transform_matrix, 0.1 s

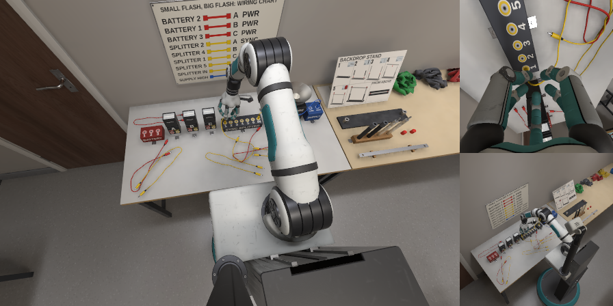R 650 75 900, -13 15 -98, -38 91 18, 33, tips 0 -24 147, 24 -8 147, 14 20 147, -15 20 147, -23 -7 147. Base. Camera 5 176 1741, 44 -7 -90, -17 -99 0
matrix: -0.916 -0.380 -0.127 0.650 -0.397 0.906 0.146 0.075 0.059 0.184 -0.981 0.900; gripper: 0.033; thumb: 0.000 -0.024 0.147; index: 0.024 -0.008 0.147; middle: 0.014 0.020 0.147; ring: -0.015 0.020 0.147; little: -0.023 -0.007 0.147
base: 0.000 0.000 0.000

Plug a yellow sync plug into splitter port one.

matrix: -0.983 -0.157 -0.095 0.619 -0.166 0.982 0.092 0.071 0.079 0.106 -0.991 0.886; gripper: 0.023; thumb: 0.000 -0.019 0.147; index: 0.019 -0.006 0.147; middle: 0.010 0.015 0.147; ring: -0.011 0.015 0.147; little: -0.017 -0.005 0.147
